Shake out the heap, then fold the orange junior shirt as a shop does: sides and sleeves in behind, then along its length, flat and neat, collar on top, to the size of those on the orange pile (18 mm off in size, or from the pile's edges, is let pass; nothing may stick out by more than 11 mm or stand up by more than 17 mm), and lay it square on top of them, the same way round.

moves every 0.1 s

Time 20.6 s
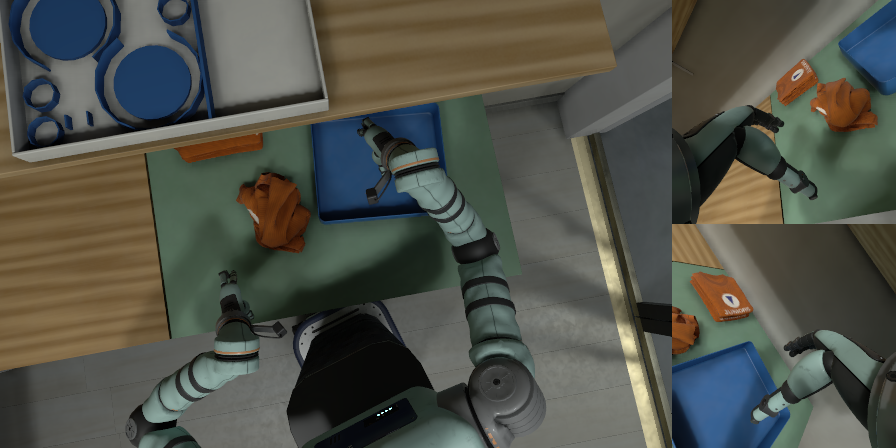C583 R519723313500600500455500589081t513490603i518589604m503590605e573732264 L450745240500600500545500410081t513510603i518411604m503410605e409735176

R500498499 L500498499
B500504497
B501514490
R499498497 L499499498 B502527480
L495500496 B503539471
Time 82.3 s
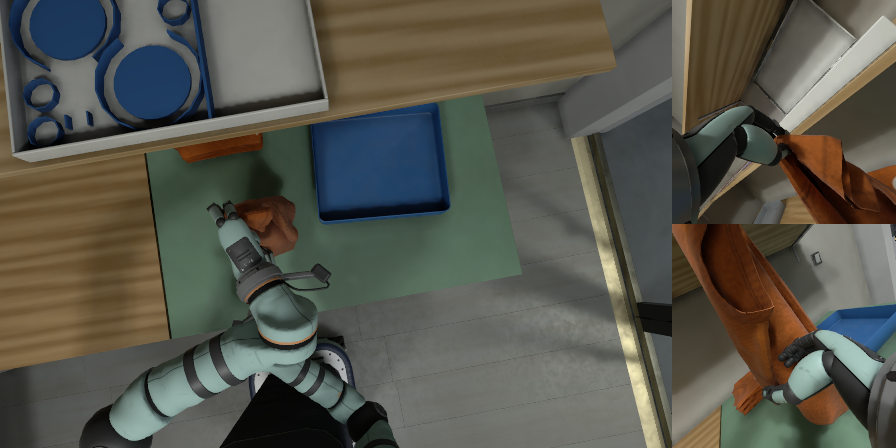C583 R451750261432524570572500570040t512513604i517565605m503566605e518761169 L461669274463577552544564437000t513459602i518452606m503455603e425663194

hold
hold
hold
hold
hold
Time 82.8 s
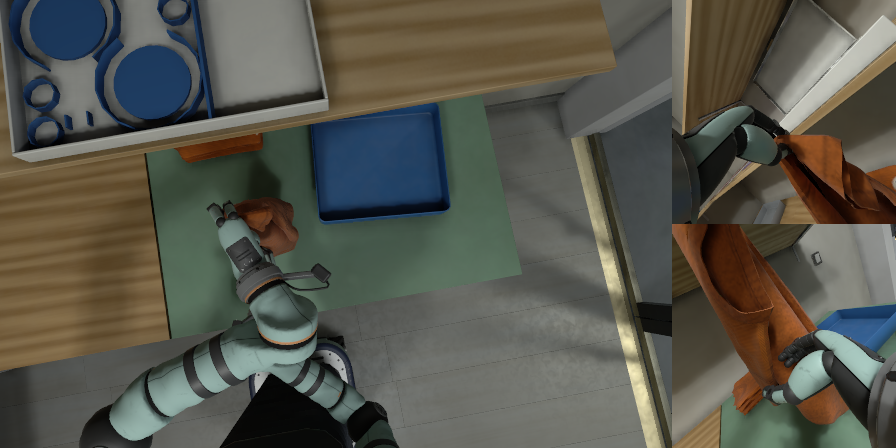C583 R451750261432524569572500570040t512513604i517565605m503566605e518761169 L461669274463577552544564437000t513459602i518452606m503455603e425663194

hold
hold
hold
hold
hold
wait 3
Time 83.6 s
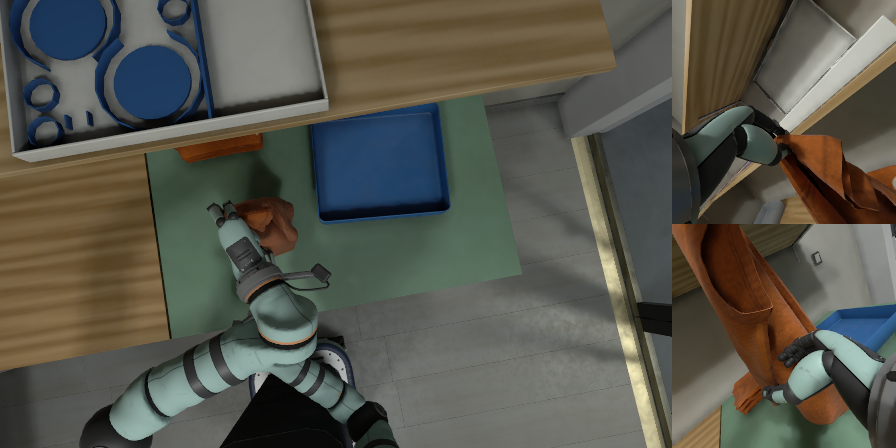C583 R451750261432524569572500570040t512513604i517565605m503566605e518761169 L461669274463577552544564437000t513459602i518452606m503455603e425663194

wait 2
Rt500499500
R500498501500501500500i500501500m500501500
R501498503500502500500
R501498504500502500500t500498500i500502500
R502498505500503500500m500501500
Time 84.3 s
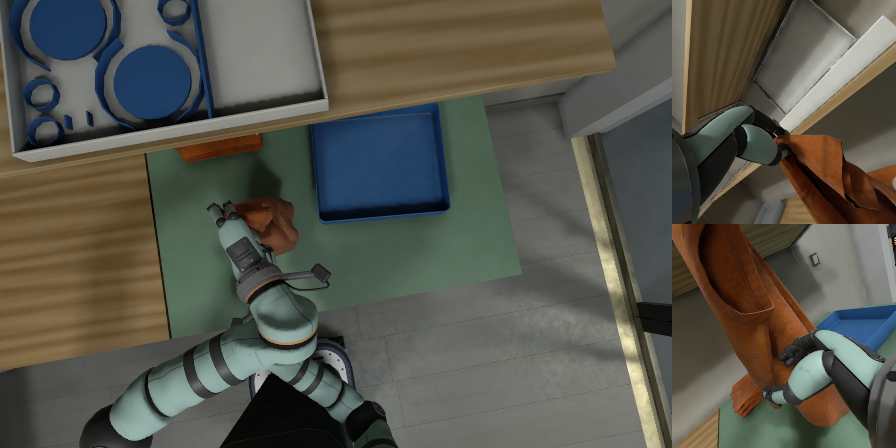C583 R451750262434524571573500568042t512513604i517566605m503567605e517760170 L461669274463577552544564437000t513459602i518452606m503455603e425663194

R502497505500503500500m500501500
R501497505500503500500m500501500e497496507
R502497506500504500500t500499500i500501500m500501500e498496509
R502497505501503499500m500501500e499496509
R501497504501502499500m500501500e500496509
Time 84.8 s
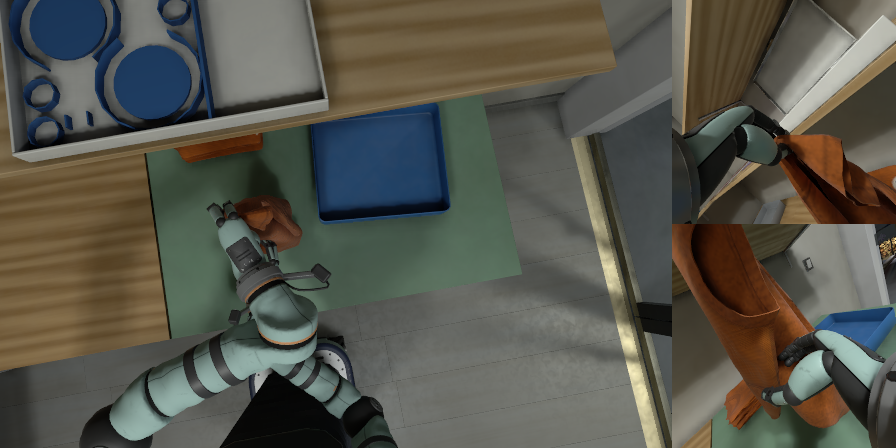C583 R453750266438524575577500564045t512511604i517568605m503568605e516759173 L461669274463577552544564437000t513459602i518452606m503455603e425663194

R501497503500502500500e499497506
R501498502
hold
hold
hold
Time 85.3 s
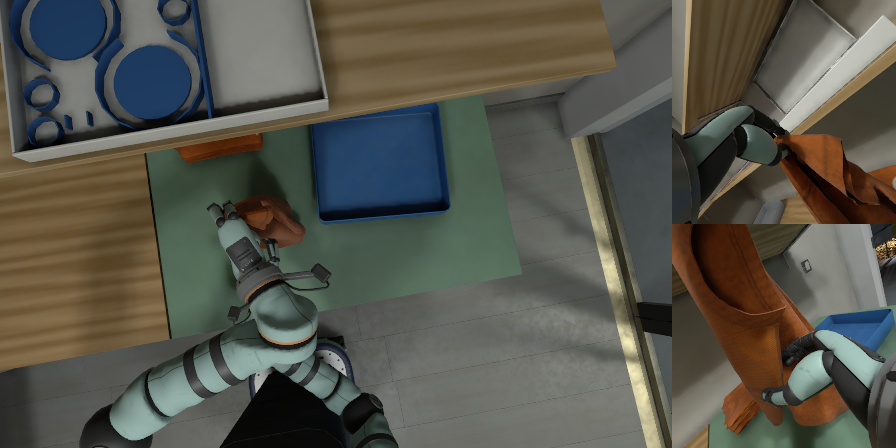C583 R453749268440524576578500562045t512511604i517568605m503568605e516758174 L461669274463577552544564437000t513459602i518452606m503455603e425663194

hold
hold
hold
hold
hold
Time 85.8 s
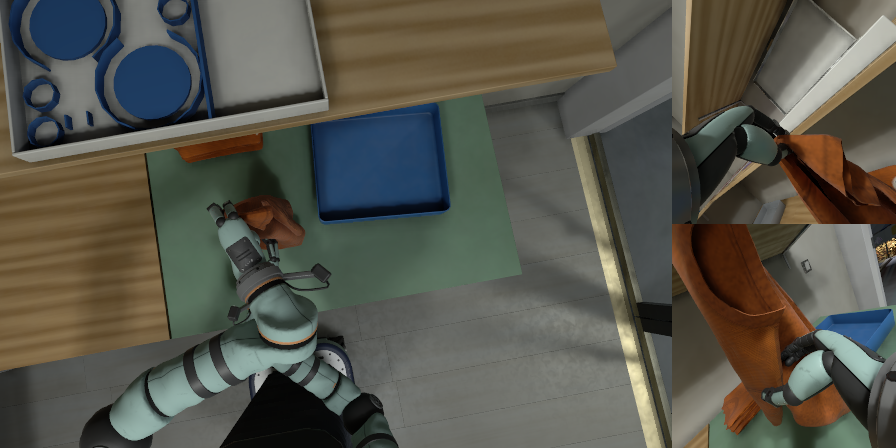C583 R453749268440524576578500562045t512511604i517568605m503568605e516758174 L461669274463577552544564437000t513459602i518452606m503455603e425663194

hold
hold
hold
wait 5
R499498500m500499500
R498499502
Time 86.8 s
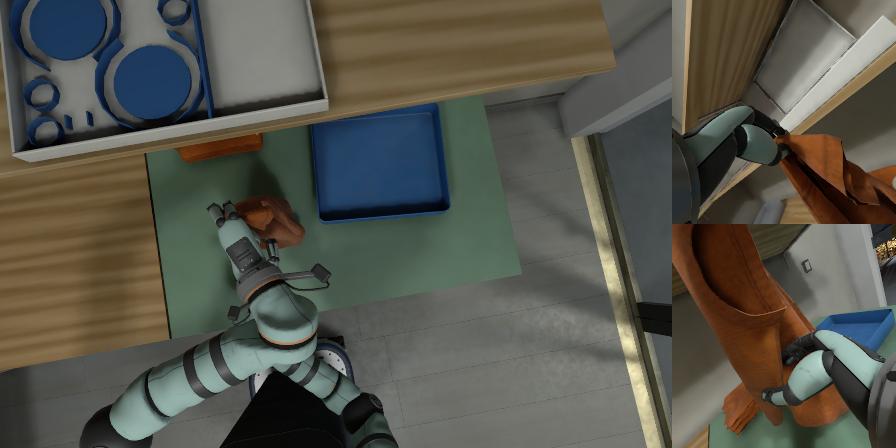C583 R453749268440524576578500562045t512511604i517568605m503568605e516758174 L461669274463577552544564437000t513459602i518452606m503455603e425663194

R498499503t500501500m500499500
R498499503t501505500i500497500m500499500
R498499504t500502500i500498500m500498500
R498498504t501505500i500496500
R498498503t500499500i500499500
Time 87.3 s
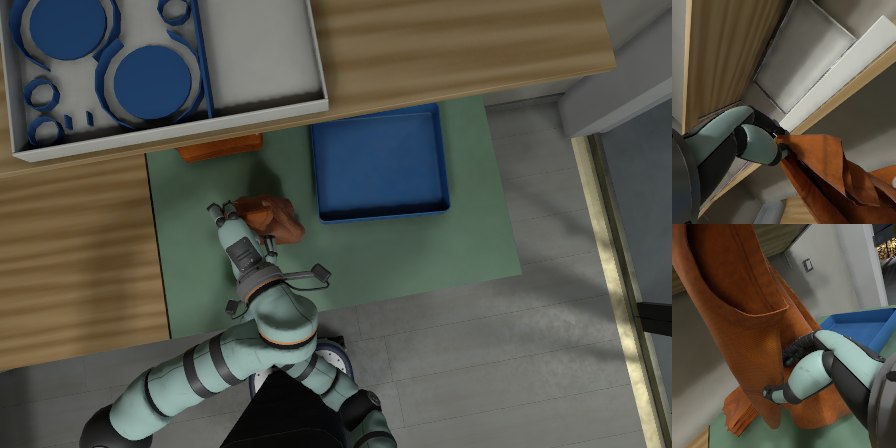C583 R452749271440524576578500562039t513514604i517565605m503566605e514757176 L461669274463577552544564437000t513459602i518452606m503455603e425663194

R498498501t500499500
R498499500
R499499500
hold
hold
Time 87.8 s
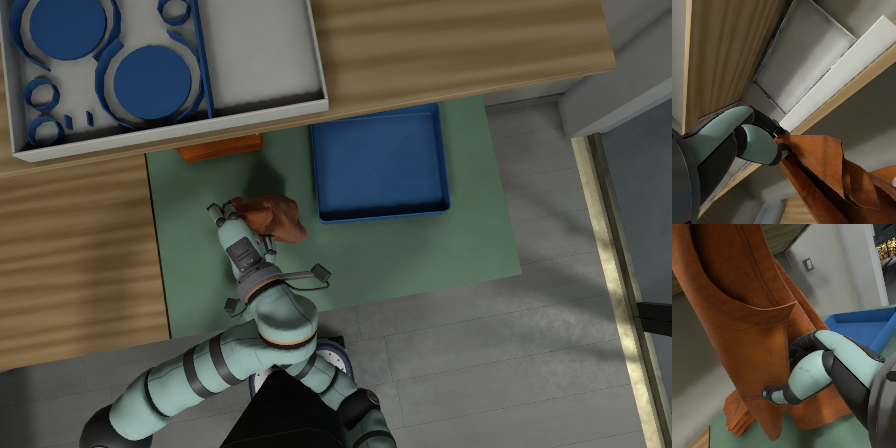C583 R451750271440524576578500562040t513513604i517565605m503566605e514756177 L461669274463577552544564437000t513459602i518452606m503455603e425663194

hold
hold
hold
hold
hold
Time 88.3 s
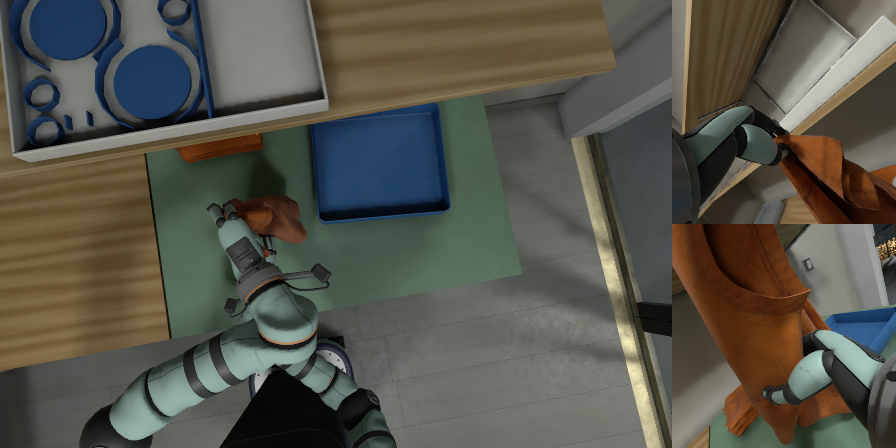C583 R451750271440524576578500562040t513513604i517565605m503566605e514756177 L461669274463577552544564437000t513459602i518452606m503455603e425663194

hold
hold
hold
hold
hold
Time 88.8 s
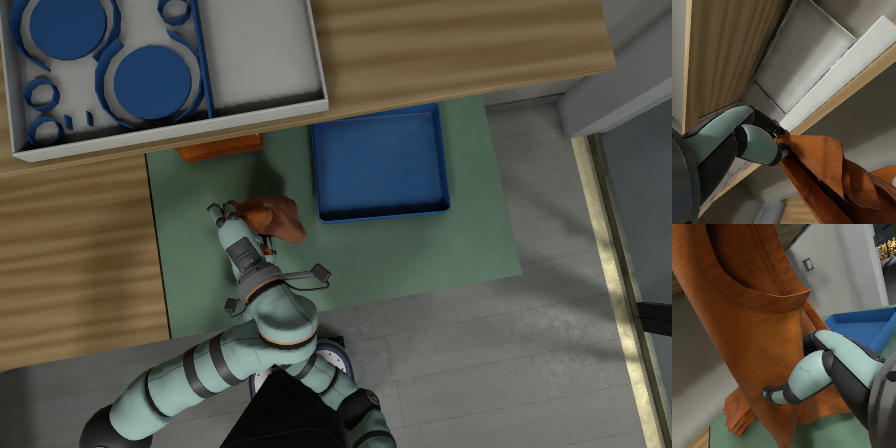C583 R451750271440524576578500562040t513513604i517565605m503566605e514756177 L461669274463577552544564437000t513459602i518452606m503455603e425663194

hold
hold
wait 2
R500498496t500502500i500499500m500499500
R500497494t501509499i500495499m500497499
R500497494t501518497i500489499m500494499
